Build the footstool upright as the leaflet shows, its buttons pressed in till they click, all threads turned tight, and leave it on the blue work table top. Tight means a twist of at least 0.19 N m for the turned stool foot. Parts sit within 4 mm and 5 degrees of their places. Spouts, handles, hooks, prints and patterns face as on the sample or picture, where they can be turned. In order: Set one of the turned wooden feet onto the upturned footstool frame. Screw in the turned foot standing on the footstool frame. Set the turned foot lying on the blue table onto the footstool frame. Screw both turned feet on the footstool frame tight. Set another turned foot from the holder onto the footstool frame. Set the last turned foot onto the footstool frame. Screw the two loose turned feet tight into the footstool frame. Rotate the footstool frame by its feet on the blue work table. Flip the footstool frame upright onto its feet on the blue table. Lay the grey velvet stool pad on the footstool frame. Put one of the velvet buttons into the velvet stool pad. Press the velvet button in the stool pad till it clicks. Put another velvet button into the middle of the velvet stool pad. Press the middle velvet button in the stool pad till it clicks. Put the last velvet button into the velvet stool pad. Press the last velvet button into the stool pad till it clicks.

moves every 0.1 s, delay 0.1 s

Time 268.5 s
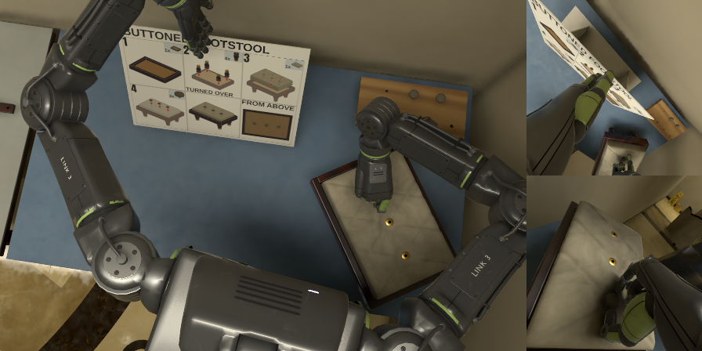C580 R559774292500600500511500401017t517525606i517569608m506544566r490541559l478541553e606706269 L487716359588545484543411486030t555396575i527356597m504346602r482355598l460377585e408709317

R500495498i501495500
Ri500495500l500500501
Rt500501500i500495500
Rt500502500i500495500
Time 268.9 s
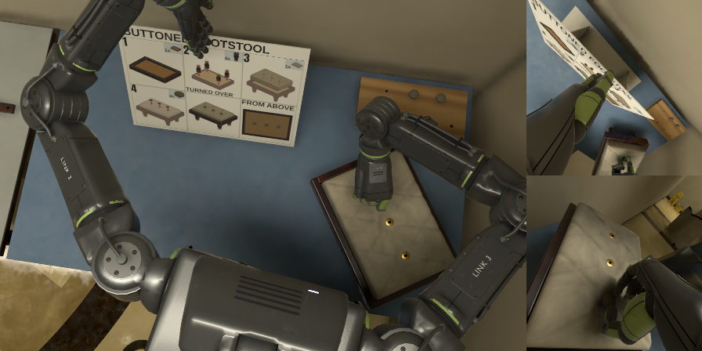C580 R558773292500600500511500401009t518529606i518563608m506544574r490540566l479539560e606705269 L487716359588545484543411486030t555396575i527356597m504346602r482355598l460377585e408709317

R501500499t500503500i501495500
Rt500504500i501495500
R500501499t500504500i501495500
R500501499t500504500i500495500
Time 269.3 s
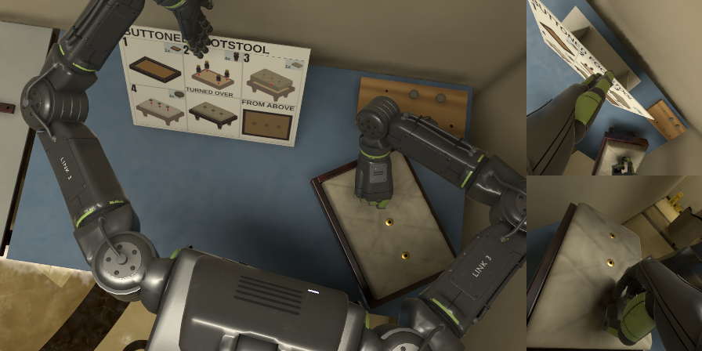C580 R558773292500600500511500401003t518533607i519557608m506544574r490540566l479539560e606706269 L487716359588545484543411486030t555396575i527356597m504346602r482355598l460377585e408709317

R500501499t500503500i500495500
R501502499t500503500
Rt500500499i500499499
Rt500503498i501496498m500500498r500500498l500500498
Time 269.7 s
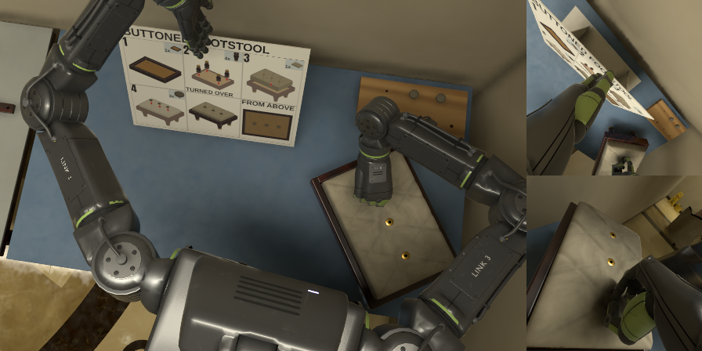C580 R558774292500600500511500401000t518537606i519551607m506544574r490540566l479539560e605706269 L487716359588545484543411486030t555396575i527356597m504346602r482355598l460377585e408709317

Rt501504498i501496498m500500497r500500497l501500497
Ri501495498m500500497
Rt500505498i500496498m500500497r500500497l501501497
R500502498t501506498i501495498m500500497r500500497
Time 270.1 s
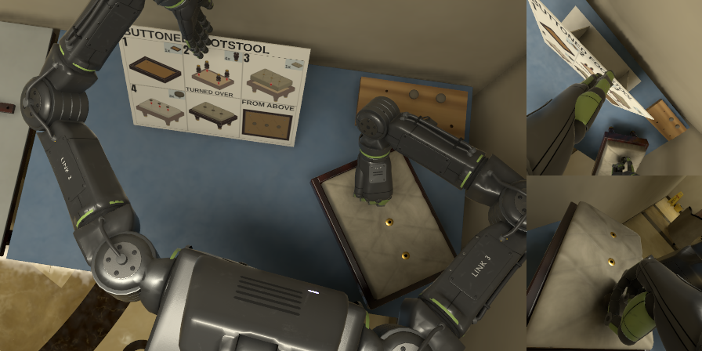C580 R558774292500600500511500401000t518538605i520549606m506544571r490540563l479539557e605706269 L487716359588545484543411486030t555396575i527356597m504346602r482355598l460377585e408709317

R500504499t501507497m500500497l500500498
R500505499t501507497i501494497m500500497r500500497l500500498
R501505499t501508497m500500497l500500498
R501506498m500500497r500501497l500501498
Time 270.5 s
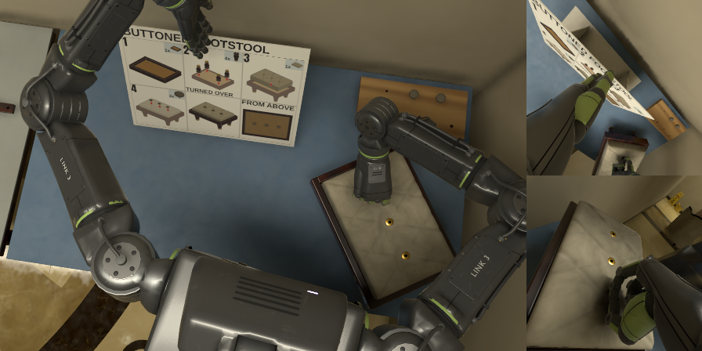C580 R558774292500600500511500401000t517539605i521549605m507544567r490540560l479540554e605706269 L487716359588545484543411486030t555396575i527356597m504346602r482355598l460377585e408709317

Ri501494497m500500497l500501498
Rr500501498
Rm500501498r500501498l500501499
Rl500501499
Rr499501499
R500499499500500500500r499501499
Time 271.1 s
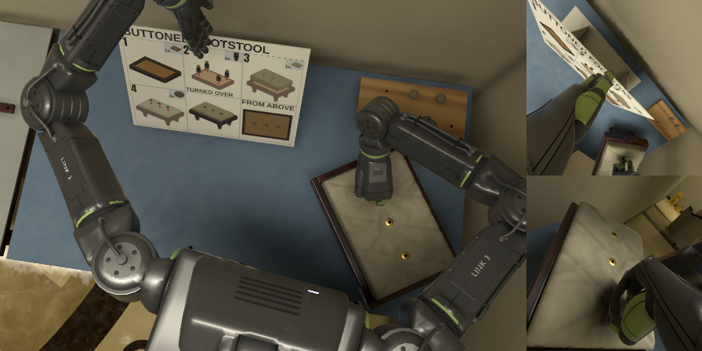C580 R559774292500600500511500401000t517539605i520549606m507545563r490542556l478541551e605706269 L487716359588545484543411486030t555396575i527356597m504346602r482355598l460377585e408709317

Rr499502499
hold
Rt502508496r500501500
Rt502507496i502494496
R500499499
Ri501495496
hold
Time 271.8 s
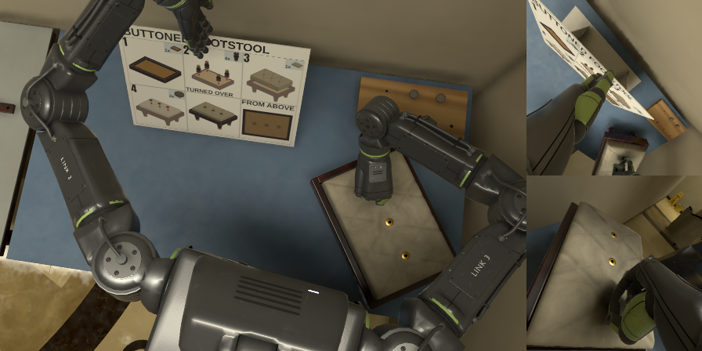C580 R559774292500600500511500401000t517539605i520549606m507545563r490543556l478542551e605706269 L487716359588545484543411486030t555396575i527356597m504346602r482355598l460377585e408709317

Rt501506496
Rt501505497i501496497
Rt500496501i499505500m500499504r500499502l501499502
Rt499485501i497518502m500498508r500499505l500499503
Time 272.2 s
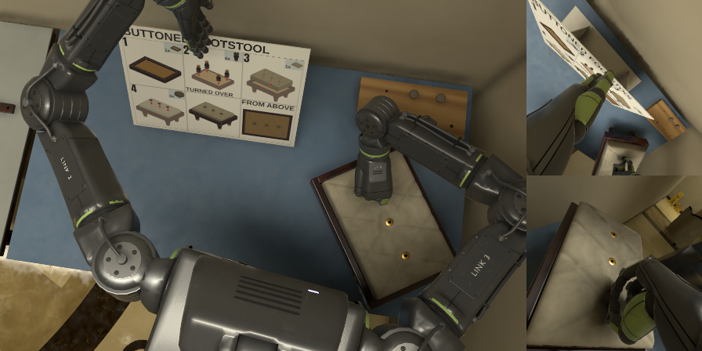C580 R559774292500600500511500401000t518540605i522549606m507545563r490543556l478542551e605706269 L487716359588545484543411486030t555396575i527356597m504346602r482355598l460377585e408709317

Rt499482500i496523502m500499507r500498505l500499505
Rt499484501i497520502m500500506l500499504
Ri497510500m500500505r500500502
Rr500500502l500500502
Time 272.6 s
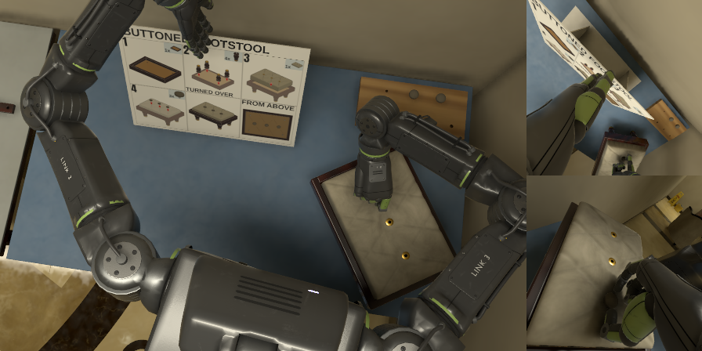C580 R559774292500600500511500401019t517523605i519571608m507543571r490541561l478540556e605706269 L487716359588545484543411486030t555396575i527356597m504346602r482355598l460377585e408709317

Rt500499500r500500502
R501496498i500499500r500500502l500500502
R500488497t500501500i500499500r500500502l501500501
R499480498500502500500
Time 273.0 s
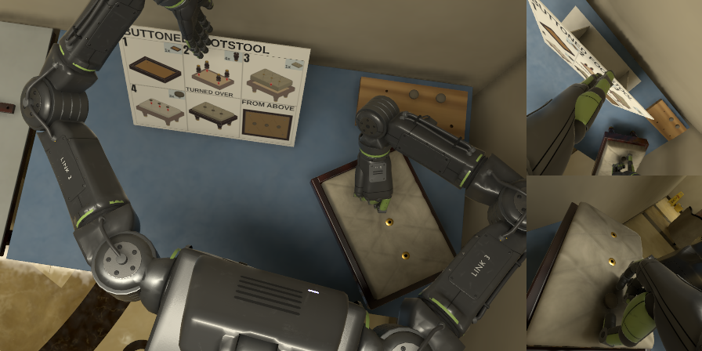C580 R559773292500600500511500401024t517520606i517574608m507543575r490541563l478540558e605706269 L487716359588545484543411486030t555396575i527356597m504346602r482355598l460377585e408709317

R499476502501508499500l501499501
R500479504502513497500t500501500i500499500r500499501
R500488506502516496500
R500496506502518496500r500499501
